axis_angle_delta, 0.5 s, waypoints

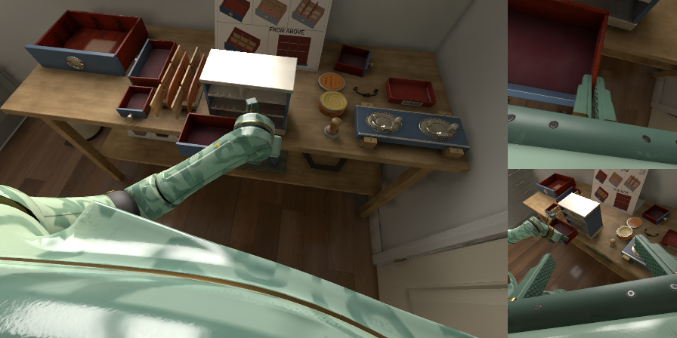R 414 -322 484, 48 75 -45, 85 -53 1, 110. L 456 122 106, 47 8 -88, 17 -99 0, 5. Base. Head 19 62. Camera 115 21 650, 45 15 -88, 32 -95 0

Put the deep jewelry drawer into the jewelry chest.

right position: 0.0 0.0 0.0; rotation: 0.78 -0.47 0.41 0.1
left position: 2.5 -5.1 -1.5; rotation: 0.51 -0.59 -0.62 0.2; gripper: 0.0
base: 0.0 0.0 0.0
